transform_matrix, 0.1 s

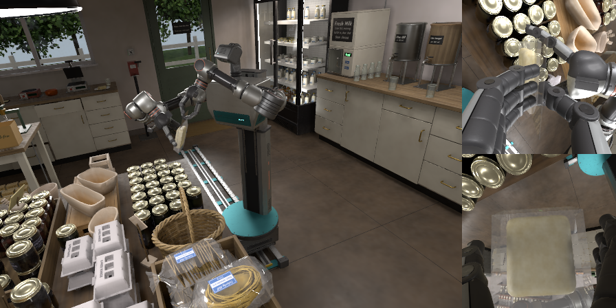R 555 -17 307, -25 52 -82, -84 -53 -8, 126, tips 0 -80 143, 23 78 145, 0 78 145, -23 78 145. L 522 20 418, 47 -33 -82, 39 -76 53, 0, tips 0 7 145, 23 -8 146, 0 -8 147, -23 -9 146. Base. Camera 1441 957 830, -72 -54 -44, -57 82 -8
right matrix: 0.473 -0.845 -0.250 0.555 -0.670 -0.530 0.520 -0.017 -0.572 -0.079 -0.816 0.307; gripper: 0.126; thumb: 0.000 -0.080 0.143; index: 0.023 0.078 0.145; middle: 0.000 0.078 0.145; ring: -0.023 0.078 0.145
left matrix: 0.792 0.385 0.474 0.522 0.566 -0.755 -0.331 0.020 0.230 0.530 -0.816 0.418; gripper: 0.000; thumb: 0.000 0.007 0.145; index: 0.023 -0.008 0.146; middle: 0.000 -0.008 0.147; ring: -0.023 -0.009 0.146
base: 0.000 0.000 0.000

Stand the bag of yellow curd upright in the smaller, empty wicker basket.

right matrix: 0.473 -0.845 -0.250 0.555 -0.670 -0.530 0.520 -0.017 -0.572 -0.079 -0.817 0.308; thumb: 0.000 -0.080 0.142
left matrix: 0.791 0.385 0.476 0.521 0.567 -0.754 -0.331 0.020 0.231 0.532 -0.815 0.418; thumb: 0.000 -0.005 0.139; index: 0.023 -0.002 0.144; middle: 0.000 -0.003 0.144; ring: -0.023 -0.003 0.144
